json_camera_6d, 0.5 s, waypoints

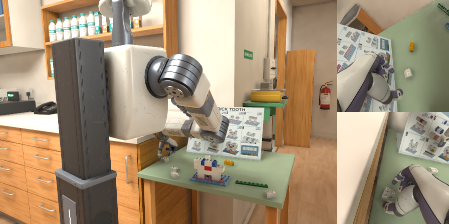R -19 232 1332, -19 92 35, 71 -12 69, 31, tips 15 15 124, 15 79 125, 6 44 74, -10 40 66, -21 40 59. L 161 118 1359, 3 99 13, -98 0 19, 28, tips 16 -17 124, 15 -76 125, 6 -43 74, -10 -40 66, -21 -40 59. Base. Camera 447, -3 -99 -14
{"right": {"position": [-0.019, 0.232, 1.332], "rotation": [-0.676, -0.380, 0.631, 0.712, -0.115, 0.693], "gripper": 0.031, "thumb": [0.015, 0.015, 0.124], "index": [0.015, 0.079, 0.125], "middle": [0.006, 0.044, 0.074], "ring": [-0.010, 0.040, 0.066], "little": [-0.021, 0.040, 0.059]}, "left": {"position": [0.161, 0.118, 1.359], "rotation": [-0.189, 0.135, -0.973, -0.982, 0.002, 0.191], "gripper": 0.028, "thumb": [0.016, -0.017, 0.124], "index": [0.015, -0.076, 0.125], "middle": [0.006, -0.043, 0.074], "ring": [-0.010, -0.040, 0.066], "little": [-0.021, -0.040, 0.059]}, "base": [0.000, 0.000, 0.000]}

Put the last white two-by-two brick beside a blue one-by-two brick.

{"right": {"position": [-0.018, 0.252, 1.335], "rotation": [-0.676, -0.379, 0.632, 0.712, -0.115, 0.693], "gripper": 0.020, "thumb": [0.015, 0.021, 0.124], "index": [0.015, 0.070, 0.125], "middle": [0.006, 0.044, 0.074], "ring": [-0.010, 0.040, 0.065], "little": [-0.022, 0.040, 0.059]}, "left": {"position": [0.161, 0.118, 1.359], "rotation": [-0.189, 0.135, -0.973, -0.982, 0.002, 0.191], "gripper": 0.028, "thumb": [0.016, -0.017, 0.124], "index": [0.015, -0.077, 0.125], "middle": [0.006, -0.043, 0.074], "ring": [-0.010, -0.040, 0.066], "little": [-0.022, -0.039, 0.059]}, "base": [0.000, 0.000, 0.000]}
